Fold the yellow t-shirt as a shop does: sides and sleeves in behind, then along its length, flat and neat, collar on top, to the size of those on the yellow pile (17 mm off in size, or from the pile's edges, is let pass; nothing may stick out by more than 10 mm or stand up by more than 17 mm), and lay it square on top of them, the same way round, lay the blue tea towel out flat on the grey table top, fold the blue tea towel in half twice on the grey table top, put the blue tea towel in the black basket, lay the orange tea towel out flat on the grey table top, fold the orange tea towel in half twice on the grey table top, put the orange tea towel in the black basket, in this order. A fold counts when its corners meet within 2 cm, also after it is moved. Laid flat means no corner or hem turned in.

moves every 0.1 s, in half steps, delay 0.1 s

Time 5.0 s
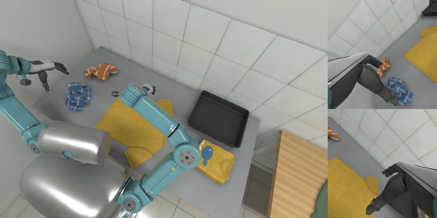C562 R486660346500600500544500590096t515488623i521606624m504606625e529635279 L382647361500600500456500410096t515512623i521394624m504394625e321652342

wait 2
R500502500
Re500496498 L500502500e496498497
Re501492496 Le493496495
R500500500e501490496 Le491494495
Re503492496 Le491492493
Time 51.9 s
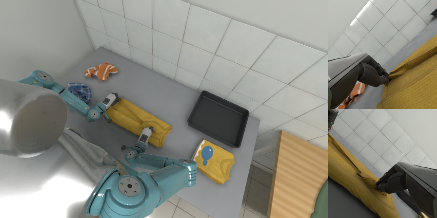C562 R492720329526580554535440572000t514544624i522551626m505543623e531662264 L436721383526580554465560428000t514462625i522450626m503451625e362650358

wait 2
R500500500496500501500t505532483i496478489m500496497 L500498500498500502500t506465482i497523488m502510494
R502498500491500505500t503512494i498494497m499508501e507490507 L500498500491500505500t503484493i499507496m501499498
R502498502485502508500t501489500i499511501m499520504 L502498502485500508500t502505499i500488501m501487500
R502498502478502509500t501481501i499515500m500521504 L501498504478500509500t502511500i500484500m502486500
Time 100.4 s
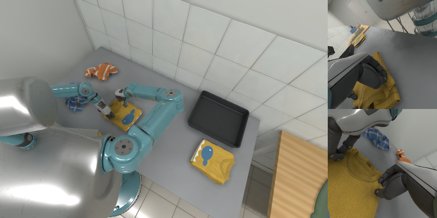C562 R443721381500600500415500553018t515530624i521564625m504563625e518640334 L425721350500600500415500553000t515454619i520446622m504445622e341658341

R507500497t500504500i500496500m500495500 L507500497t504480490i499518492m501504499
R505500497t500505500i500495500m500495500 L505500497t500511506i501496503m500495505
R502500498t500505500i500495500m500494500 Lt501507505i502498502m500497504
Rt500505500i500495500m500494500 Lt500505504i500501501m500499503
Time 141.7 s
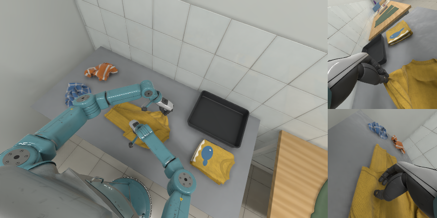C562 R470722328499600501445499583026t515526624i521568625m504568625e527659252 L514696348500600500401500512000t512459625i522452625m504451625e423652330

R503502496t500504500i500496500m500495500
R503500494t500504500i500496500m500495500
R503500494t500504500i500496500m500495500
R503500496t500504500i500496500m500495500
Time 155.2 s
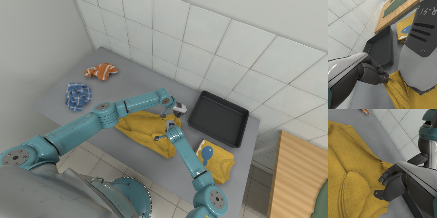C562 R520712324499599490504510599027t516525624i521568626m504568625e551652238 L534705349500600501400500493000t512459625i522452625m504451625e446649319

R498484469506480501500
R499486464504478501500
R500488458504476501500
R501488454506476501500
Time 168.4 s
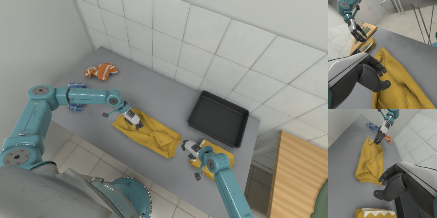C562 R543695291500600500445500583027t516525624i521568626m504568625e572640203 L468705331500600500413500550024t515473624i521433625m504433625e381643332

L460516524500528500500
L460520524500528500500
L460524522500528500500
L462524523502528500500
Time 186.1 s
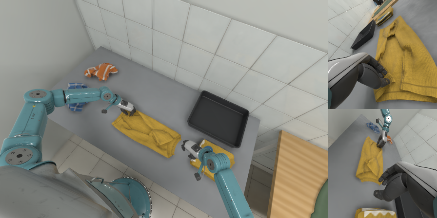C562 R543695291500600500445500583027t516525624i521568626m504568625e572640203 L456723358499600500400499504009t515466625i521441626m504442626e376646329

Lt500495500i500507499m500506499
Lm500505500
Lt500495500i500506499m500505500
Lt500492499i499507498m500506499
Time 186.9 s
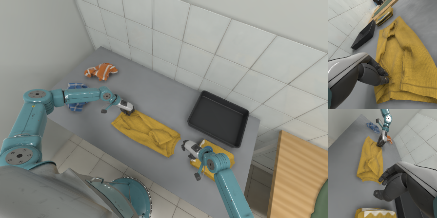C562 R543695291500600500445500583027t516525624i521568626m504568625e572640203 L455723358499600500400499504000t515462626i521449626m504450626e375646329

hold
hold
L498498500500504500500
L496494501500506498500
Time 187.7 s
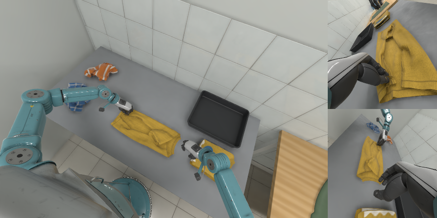C562 R543695291500600500445500583027t516525624i521568626m504568625e572640203 L453721358500600500401500511000t516462626i522449626m505451625e374646329

hold
L500498500
hold
hold
hold
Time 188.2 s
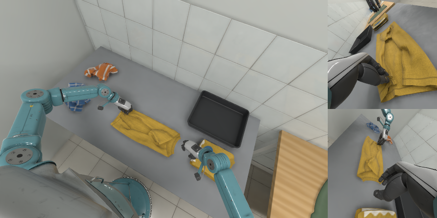C562 R543695291500600500445500583027t516525624i521568626m504568625e572640203 L453720359500600500401500514000t516462626i522449626m505452625e374645329

L500504500500504500500
L500508502500508500500
L499512504498510500500
L500512502498508500500
hold
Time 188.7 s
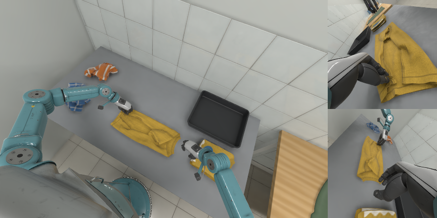C562 R543695291500600500445500583027t516525624i521568626m504568625e572640203 L453721359500600500402500519000t516462626i522449626m505452625e376647329

L500502500500502500500
hold
hold
L498500502m500512492
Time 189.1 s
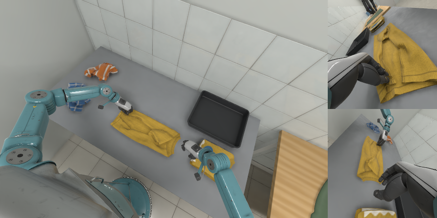C562 R543695291500600500445500583027t516525624i521568626m504568625e572640203 L453722359500600500402500521000t516462626i522449626m505452625e377647329

L493500503t503470485i497518491m499505495
L492500503t500494495i499497499m499490499
L493500503t499511499i499491499m500480502
L495500503t499515499i499482500m501481501
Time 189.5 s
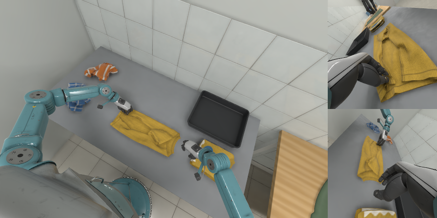C562 R543695291500600500445500583027t516525624i521568626m504568625e572640203 L452722359500600500402500521000t516460624i522446626m504448624e376647329

L493500503t500518501i499483499m501485501
L494500501t500508501i500490500m500495500
L494500501i500498499
L496500501t500499500i500502500
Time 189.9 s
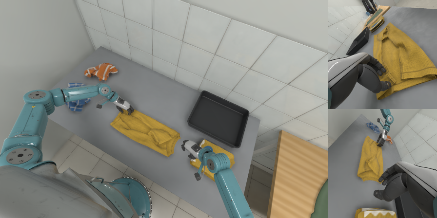C562 R543695291500600500445500583027t516525624i521568626m504568625e572640203 L450722360500600500402500521031t515476624i521430625m504430625e375647329

L493500503m500501500
L493498503
L491496505
L491490505
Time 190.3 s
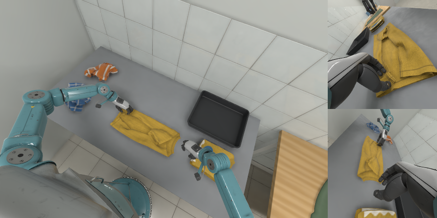C562 R543695291500600500445500583027t516525624i521568626m504568625e572640203 L449722361500600500402500521029t515475624i521432625m504431625e375647329

L491482505
L493472503500496500500
L496462501500492500500
L498454502500488500500
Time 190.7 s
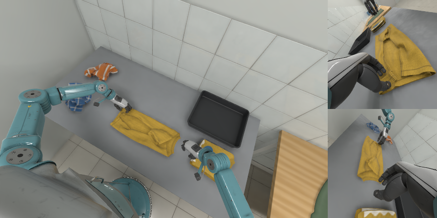C562 R543695291500600500445500583027t516525624i521568626m504568625e572640203 L448718361500600500402500520028t515475624i521432625m504431625e373645328

L500452500500488500500
L500460500500488500500
L500474500500490500500
L500486500
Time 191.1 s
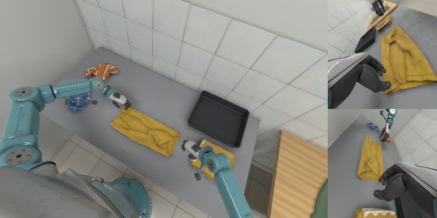C562 R543695291500600500445500583027t516525624i521568626m504568625e572640203 L447709361500600500401500512028t515475624i521432625m504431625e368641328

hold
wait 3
L504502501 B500500501
L506500499 B501500503
L508500499500502500500 B501500505
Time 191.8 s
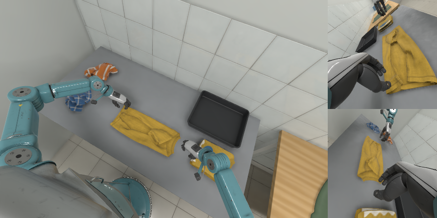C562 R543695291500600500445500583027t516525624i521568626m504568625e572640203 L447707361500600500400500509028t515475624i521432625m504431625e368640328

L510500498 B501500506
L514500498500502500500e509496505 B501499507
L516500498500504500500 B501499508
L518500499500504500500 B501500510
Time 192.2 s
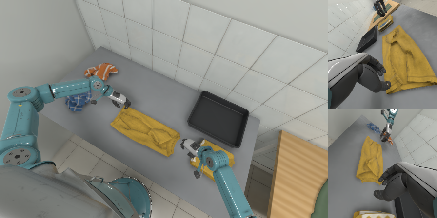C562 R542694293500600500443500582027t516525624i521568626m504568625e573640205 L447707361500600500400500509028t515475624i521432625m504431625e368640327

L521500495500504500500 B502500511
R500500500 L523500495500506500500 B502499512
L527500496500506500500 B502499514
L529498496500506500500 B502499515
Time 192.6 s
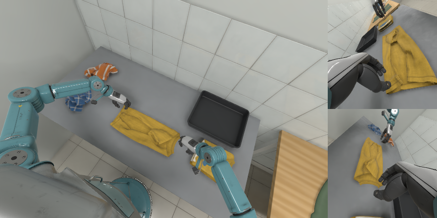C562 R540695297500600500440500580027t516525624i521568626m504568625e574640210 L447707361500600500400500509028t515475624i521432625m504431625e368641327

L529500496500506500500 B503500516
L531500494500508500500 B503500517
L533500495500508500500 B503499518
L535500493500508500500 B503499519
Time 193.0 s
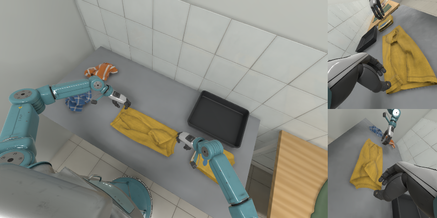C562 R537695302500600500437500578027t516525624i521568626m504568625e574640218 L447707362500600500400500509028t515475624i521432625m504431625e368642326

L537500493500508500500 B503499520
L537500493500508500500 B503499521
L539500494500508498500 B503499521
L542500492500510498500 B503499522
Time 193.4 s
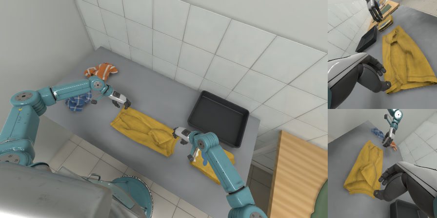C562 R532695309500600500432500573027t516525624i521568626m504568625e575640227 L447707362500600500400500509028t515475624i521432625m504431625e369644325

L544500492500510500500 B504499523
L544500492500510500500e534498513 B504499523
L544500492500510500500 B504499523
L544500492500510500500 B504499524
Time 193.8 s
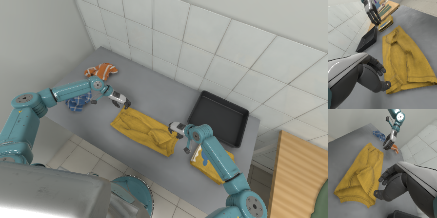C562 R526695316500600500427500568027t516525624i521568626m504568625e575640237 L447707362501600499400501509028t515475624i521432625m504431625e369645323

L544500490500510500500 B503499524
L546500493500508500500 B503499524
L546500493500510500500 B504499524
L544500492500510500500 B504499524
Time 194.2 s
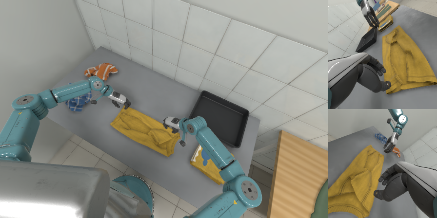C562 R520695323500600500422500563027t516525624i521568626m504568625e574640248 L447707361500600499400501509028t515475624i521432625m504431625e370646322

L544500492500510500500 B504499524
L544500492502510500500 B504499524
L544500492502510500500 B504499524
L544500492500508500500 B503499523
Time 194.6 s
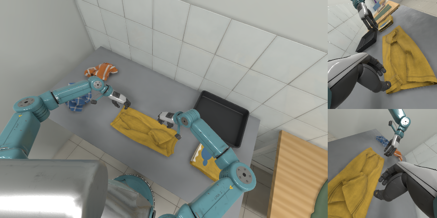C562 R512695330500600500418500557027t516525624i521568626m504568625e573640259 L447707362500600500400500509028t515475624i521432625m504431625e372647320

L542500492500508500500 B503499522
L540498492500510500500e535496511 B503499522
L539500494500510500500e535494511 B504499522
L539500496500508500500 B504499521
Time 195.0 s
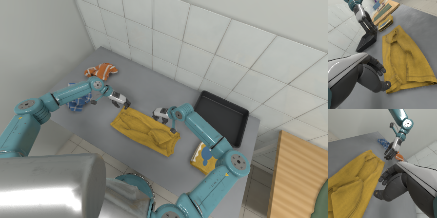C562 R505695336500600500414500551027t516525624i521568626m504568625e570640269 L447707361500600500400500509028t515475624i521432625m504431625e373647318

L537500493500508500500 B503499519
L535500493500508500500 B502499519
L533500493500508500500 B503499518
L531500494500506500500 B503499517
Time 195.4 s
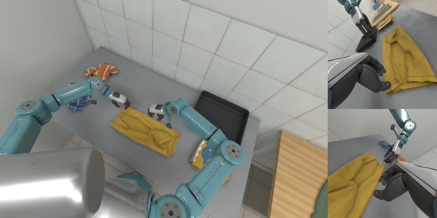C562 R499695340500600500411500545027t516525624i521568626m504568625e568640278 L447707361500600500400500509028t515475624i521432625m504431625e375647317

L529500496500506500500 B502499516
L527500496500506500500 B502499515
L525498496500506500500 B502500513
L523500497500506500500 B502500512
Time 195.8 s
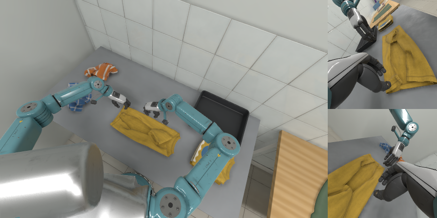C562 R493695344500600500409500541027t516525624i521568626m504568625e565640285 L447707361500600500400500509028t515475624i521432625m504431625e377647315

L521500497 B502499511
L519500497500504500500 B502499510
L517500496 B501500509
L512500498500502500500 B501500507
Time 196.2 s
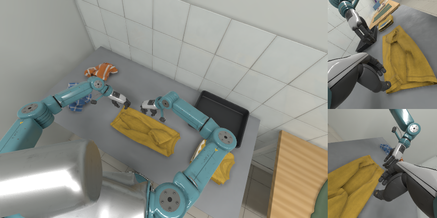C562 R489695346500600500407500537027t516525624i521568626m504568625e564640290 L447707362500600500400500509028t515475624i521432625m504431625e378648314

L508500497500502500500 B501500505
L508500499 B501500504
L506500499500502500500 B500500503
hold
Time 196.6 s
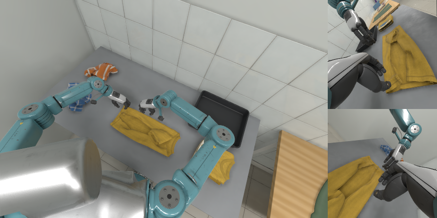C562 R487695347500600500407500536027t516525624i521568626m504568625e562640292 L447707361500600499400500509028t515475624i521432625m504431625e378648314

hold
hold
hold
hold
hold
